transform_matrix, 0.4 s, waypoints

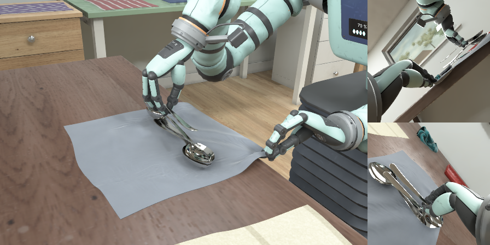R 587 -54 42, 0 0 -100, 100 -1 0, 0, tips 13 34 103, 18 42 104, 4 41 105. L 481 102 8, 85 -5 -52, -53 0 -85, 0, tips 7 -42 103, 20 -41 105, 3 -54 104. Base. Camera 820 452 290, -42 -79 -44, -88 47 1
right matrix: 0.014 1.000 -0.004 0.587 1.000 -0.014 0.001 -0.054 0.001 -0.004 -1.000 0.042; gripper: 0.000; thumb: 0.013 0.034 0.103; index: 0.018 0.042 0.104; middle: 0.004 0.041 0.105
left matrix: -0.039 -0.525 0.850 0.481 -0.999 -0.003 -0.047 0.102 0.027 -0.851 -0.525 0.008; gripper: 0.000; thumb: 0.007 -0.042 0.103; index: 0.020 -0.041 0.105; middle: 0.003 -0.054 0.104
base: 0.000 0.000 0.000

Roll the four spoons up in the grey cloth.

right matrix: 0.014 1.000 -0.004 0.586 1.000 -0.014 0.002 -0.055 0.001 -0.004 -1.000 0.037; thumb: 0.014 0.037 0.102; index: 0.017 0.039 0.103; middle: 0.004 0.041 0.104
left matrix: -0.039 -0.525 0.850 0.481 -0.999 -0.002 -0.047 0.102 0.026 -0.851 -0.525 0.008; thumb: 0.015 -0.055 0.099; index: 0.016 -0.029 0.100; middle: 0.004 -0.052 0.104
